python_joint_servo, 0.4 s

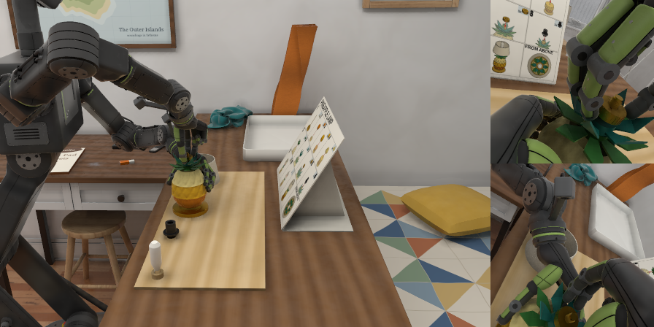R joints 130 44 -142 115 -45 26 143, 428 -105 178, 0 1 -100, 35 94 1, 37, tips 14 20 124, 24 72 125, 6 71 124, -10 41 64, -22 39 58. L joints 30 18 -52 104 47 -41 60, 428 -105 95, -23 -85 -47, -97 26 0, 92, tips 15 8 124, 21 -97 126, 4 -101 126, -13 -100 121, -28 -95 107. Torso joints 464. Base. Camera 458 -1341 650, 10 92 -38, 99 -11 -1
right.servo_j([2.266, 0.769, -2.471, 1.998, -0.790, 0.453, 2.503])
right.gripper.move(0.037)
right.move_thumb(0.014, 0.020, 0.124)
right.move_index(0.024, 0.072, 0.125)
right.move_middle(0.006, 0.071, 0.124)
right.move_ring(-0.010, 0.041, 0.064)
right.move_little(-0.022, 0.039, 0.058)
left.servo_j([0.521, 0.316, -0.900, 1.810, 0.813, -0.708, 1.051])
left.gripper.move(0.092)
left.move_thumb(0.015, 0.008, 0.124)
left.move_index(0.021, -0.097, 0.126)
left.move_middle(0.004, -0.101, 0.126)
left.move_ring(-0.013, -0.100, 0.121)
left.move_little(-0.028, -0.095, 0.107)
torso.move(0.464)
base.move(0.000, 0.000, 0.000)

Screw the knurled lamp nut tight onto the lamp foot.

right.servo_j([2.158, 0.806, -2.337, 1.926, -0.748, 0.609, 2.309])
right.gripper.move(0.025)
right.move_thumb(0.015, 0.028, 0.124)
right.move_index(0.023, 0.069, 0.124)
right.move_middle(0.006, 0.069, 0.125)
right.move_ring(-0.010, 0.041, 0.061)
right.move_little(-0.021, 0.040, 0.056)
left.servo_j([0.520, 0.313, -0.901, 1.808, 0.809, -0.710, 1.054])
left.gripper.move(0.076)
left.move_thumb(0.016, -0.026, 0.127)
left.move_index(0.020, -0.077, 0.126)
left.move_middle(0.004, -0.088, 0.125)
left.move_ring(-0.012, -0.093, 0.122)
left.move_little(-0.028, -0.093, 0.108)
